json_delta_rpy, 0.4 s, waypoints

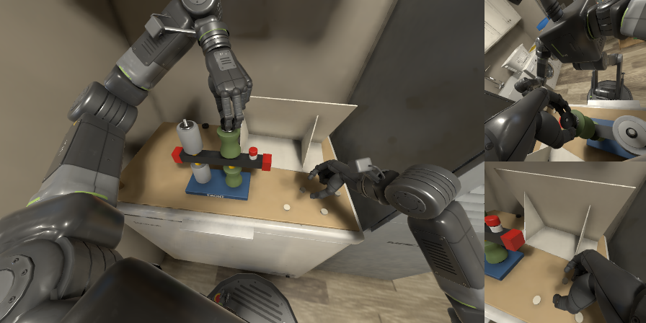R 420 -40 959, -13 49 -87, 97 26 0, 32, tips 16 15 124, 15 79 125, 6 43 74, -10 40 66, -22 39 59. L 389 205 1140, 0 0 -100, 62 78 0, 29, tips 16 -25 124, 24 -69 126, 7 -69 125, -10 -43 56, -22 -42 51. Base. Head 23 44. Camera 97 34 1357, 62 29 -73, 40 -92 -2

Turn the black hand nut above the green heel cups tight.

{"right": {"position": {"x": 0.2, "y": -0.2, "z": -0.1}, "thumb": {"thumb_x": 0.6, "thumb_y": -0.1, "thumb_z": 0.5}, "index": {"index_x": 0.0, "index_y": 0.1, "index_z": 0.0}, "middle": {"middle_x": 0.0, "middle_y": 0.0, "middle_z": 0.1}, "ring": {"ring_x": 0.0, "ring_y": 0.0, "ring_z": 0.1}, "little": {"little_x": 0.1, "little_y": 0.0, "little_z": 0.1}}, "left": {"position": {"x": -0.3, "y": 0.6, "z": 0.7}, "rotation": {"roll": 0.1, "pitch": -0.2, "yaw": 38.8}, "grip": 0.36, "thumb": {"thumb_x": 0.0, "thumb_y": 3.6, "thumb_z": 0.1}, "index": {"index_x": 0.2, "index_y": -2.6, "index_z": 0.1}, "middle": {"middle_x": 0.0, "middle_y": -2.5, "middle_z": 0.0}, "ring": {"ring_x": -0.1, "ring_y": -0.2, "ring_z": -0.1}, "little": {"little_x": 0.4, "little_y": 0.0, "little_z": -0.1}}, "base": {"forward": -0.1, "left": 0.0, "turn_left": 0.0}}
